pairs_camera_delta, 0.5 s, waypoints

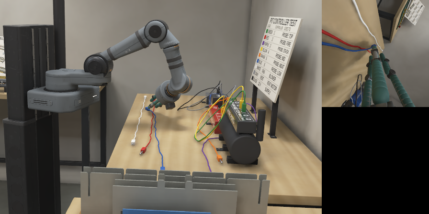R -37 -14 1934, -41 29 86, -87 -40 -28, 28. Base. Camera 1347, 3 -97 -23

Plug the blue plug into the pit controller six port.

position x=-16 y=-3 z=+30 rotation rx=-0.6 ry=+1.7 rz=+0.6 | base forward=+0 left=+0 turn_left=+0.0
